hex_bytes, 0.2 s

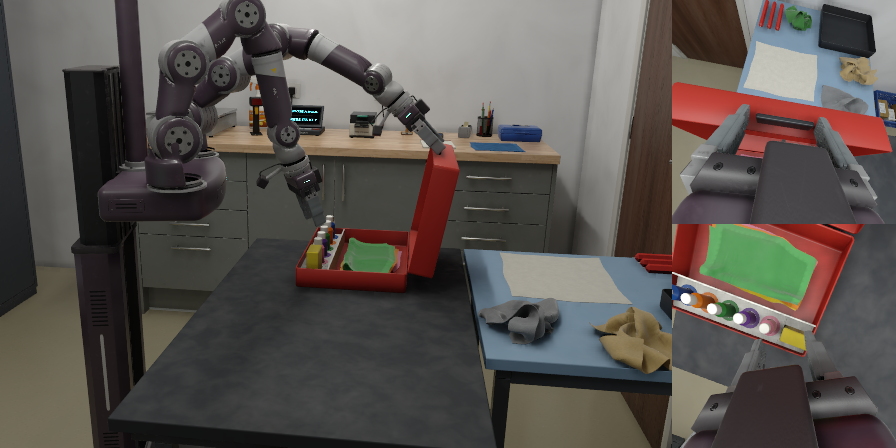R -47 420 1523, 32 94 14, 39 0 -92, 57. L 260 251 1608, 71 70 -9, -13 0 -99, 94. Base. Camera 586, 0 28 96, 100 -1 0

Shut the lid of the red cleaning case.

7759966E779D7F29334A88008047FF800800800000800800800
